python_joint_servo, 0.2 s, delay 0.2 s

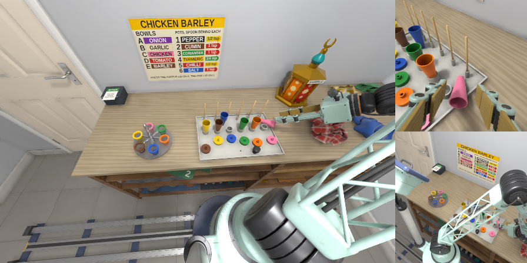R joints 56 32 130 57 54 -145, 497 -285 104, 44 57 -70, 68 -72 -16, 61. Torso joints 66. Base. Camera 52 205 635, 58 -4 -81, -7 -100 0
arm.servo_j([0.980, 0.556, 2.261, 0.996, 0.939, -2.531])
arm.gripper.move(0.061)
torso.move(0.066)
base.move(0.000, 0.000, 0.000)

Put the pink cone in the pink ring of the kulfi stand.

arm.servo_j([0.978, 0.562, 2.265, 1.001, 0.930, -2.537])
